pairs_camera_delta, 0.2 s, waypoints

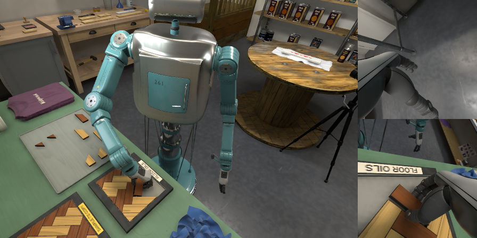R -182 304 921, -29 72 63, 96 21 21, 32, tips 16 22 124, 24 68 126, 6 69 125. L 283 399 1249, 25 51 82, 22 -85 47, 96, tips 15 12 123, 21 -106 124, 4 -106 125. Base. Camera 1680, 7 -75 -66

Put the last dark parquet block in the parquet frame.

R: position x=+0 y=+0 z=+0 grip=+1 thumb thumb_x=+0 thumb_y=-1 thumb_z=+0 index index_x=+0 index_y=+1 index_z=+0 middle middle_x=+0 middle_y=+1 middle_z=+0 | L: position x=+0 y=+0 z=+0 | base forward=+0 left=+0 turn_left=+0.0
